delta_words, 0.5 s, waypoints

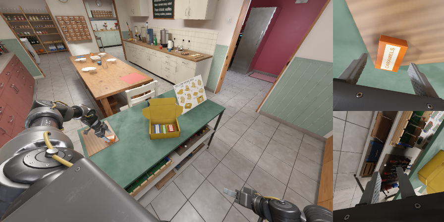R 299 646 171, -38 76 52, -86 -50 11, 31. L -447 715 557, 27 96 8, -27 0 96, 78. Base. Head 32 40. Camera 767, 0 64 77, 100 0 0

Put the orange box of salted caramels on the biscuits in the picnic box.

R right 0 L right 2 down 24 tipaway 0 B500500500 E499500
